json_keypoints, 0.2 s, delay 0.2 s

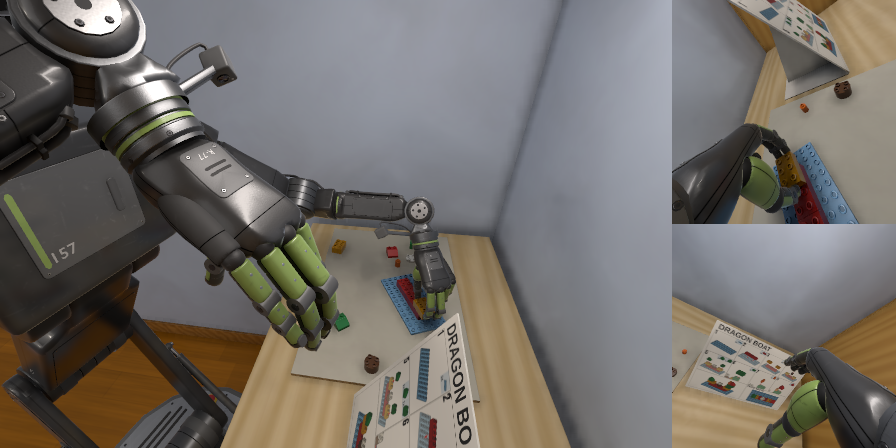R 464 -58 438, 0 0 -100, 100 0 0, 96, tips 15 -12 123, 21 106 124, 4 106 125, -13 107 122, -28 104 102. L 563 370 57, 0 -1 -100, -64 77 -1, 44, tips 15 -17 124, 24 -76 125, 6 -76 125, -10 -40 65, -21 -39 59. Base. Camera 611 -230 648, -35 77 -54, 91 41 -1
{"right": {"points": [463.9, -58.2, 557.8, 405.5, -58.4, 438.0, 521.5, -58.4, 437.6], "thumb": [14.9, -12.0, 123.1], "index": [21.1, 105.6, 124.2], "middle": [3.9, 106.3, 125.3], "ring": [-12.5, 106.7, 121.6], "little": [-28.2, 104.4, 102.2]}, "left": {"points": [563.0, 370.4, 176.6, 543.0, 394.4, 56.5, 583.6, 345.2, 56.8], "thumb": [15.0, -17.1, 124.4], "index": [23.7, -75.9, 125.5], "middle": [6.4, -75.9, 125.3], "ring": [-9.8, -40.0, 65.5], "little": [-21.5, -38.9, 59.2]}, "base": [0.0, 0.0, 0.000]}

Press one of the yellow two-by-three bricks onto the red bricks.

{"right": {"points": [463.8, -58.2, 557.9, 405.3, -58.4, 438.1, 521.3, -58.4, 437.6]}, "left": {"points": [562.0, 370.5, 171.0, 547.5, 388.0, 50.8, 577.3, 351.9, 51.1], "thumb": [18.0, -50.3, 115.3], "index": [22.6, -58.6, 122.3], "middle": [5.5, -59.8, 120.2], "ring": [-9.8, -40.1, 60.8], "little": [-20.9, -39.7, 54.9]}, "base": [0.1, -0.1, 0.000]}
